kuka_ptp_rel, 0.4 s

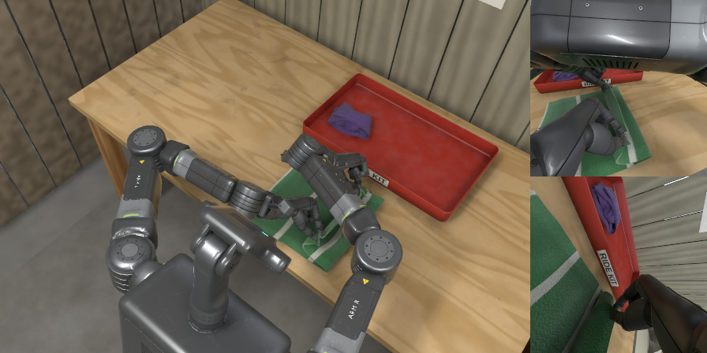R joints 107 -8 -90 62 42 -105 49, 630 14 877, 2 -61 -79, 100 1 2, 0, tips 15 38 125, 16 53 126, 6 45 63, -10 43 56, -22 42 51. L joints 97 45 -80 135 49 -66 109, 450 14 878, 1 -61 -79, -100 0 -2, 0, tips 14 -37 125, 16 -53 126, 7 -45 63, -10 -43 56, -22 -42 51. Torso joints 145. Base. Camera -126 -295 1968, 46 38 -80, 64 -77 0

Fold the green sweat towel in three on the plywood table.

R: PTP_REL {A1 -3.61, A2 -8.17, A3 -4.40, A4 -10.57, A5 -3.33, A6 1.76, A7 -1.80}
L: PTP_REL {A1 -9.51, A2 8.35, A3 -0.61, A4 1.25, A5 -8.32, A6 11.35, A7 -0.10}
